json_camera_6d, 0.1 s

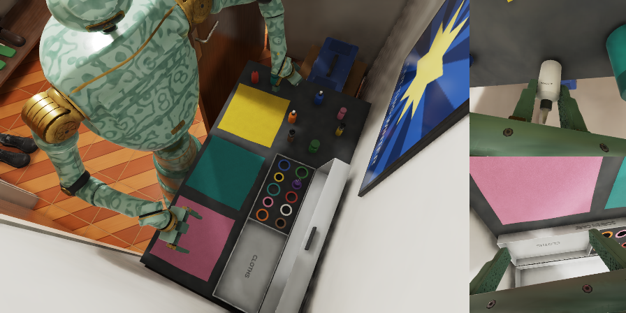R -147 265 1126, 49 46 74, 33 -88 33, 110. L 275 -352 1470, 46 2 89, -59 -74 32, 29. Base. Camera 1299, -5 -36 -93
{"right": {"position": [-0.147, 0.265, 1.126], "rotation": [-0.811, -0.082, 0.580, 0.328, -0.884, 0.334], "gripper": 0.110}, "left": {"position": [0.275, -0.352, 1.470], "rotation": [-0.668, 0.668, 0.327, -0.587, -0.744, 0.319], "gripper": 0.029}, "base": [0.000, 0.000, 0.000]}

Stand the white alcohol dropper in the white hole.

{"right": {"position": [-0.147, 0.265, 1.126], "rotation": [-0.811, -0.082, 0.580, 0.328, -0.884, 0.334], "gripper": 0.110}, "left": {"position": [0.275, -0.357, 1.456], "rotation": [-0.668, 0.669, 0.327, -0.587, -0.743, 0.321], "gripper": 0.024}, "base": [0.000, 0.000, 0.000]}
